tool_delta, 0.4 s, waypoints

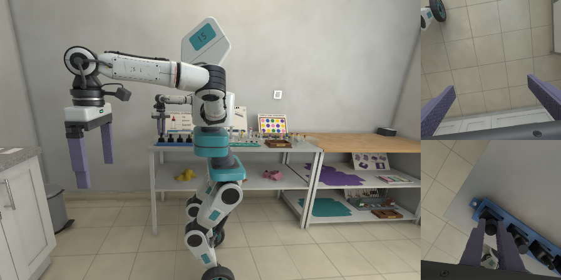R -357 375 1431, 0 100 -1, 85 1 53, 20. L -281 225 462, 0 100 0, 9 0 -100, 128. Base. Camera 469, 1 28 96, 100 -4 0

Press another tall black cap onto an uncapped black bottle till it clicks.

R500500517500500519481 L499499500500500500500 B500500500
